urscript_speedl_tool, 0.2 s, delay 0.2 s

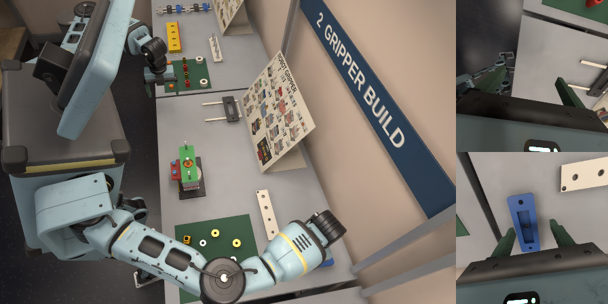R 275 910 256, -1 100 -1, -25 0 97, 70. L -247 842 888, 0 100 0, 98 0 17, 102. Base. Camera 971, 2 82 57, 100 -3 0

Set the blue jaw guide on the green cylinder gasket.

speedl(in_tool([-0.007, -0.007, 0.003, -0.03, -0.02, 0.03]), a=5) # right
rq_move(92) # right
speedl(in_tool([0.000, 0.000, 0.000, 0.00, 0.00, 0.00]), a=5) # left
rq_move(19) # left
set_base([0.000, 0.000, 0.00])
